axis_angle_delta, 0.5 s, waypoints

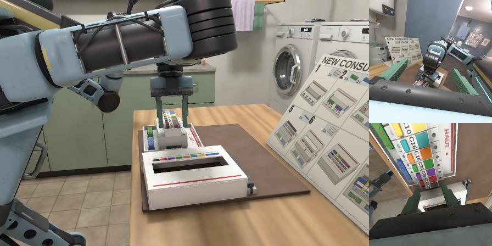R 408 -87 96, -7 -31 -95, 97 -23 0, 54. L 402 131 343, 25 -97 -7, -96 -25 7, 110. Base. Camera 182 -755 344, 34 88 -33, 93 -36 -1

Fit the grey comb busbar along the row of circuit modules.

right position: 1.9 -1.8 3.7; rotation: 0.06 -0.11 -0.99 33.4; gripper: 1.6
left position: 0.0 0.0 0.0
base: 0.0 0.0 0.0
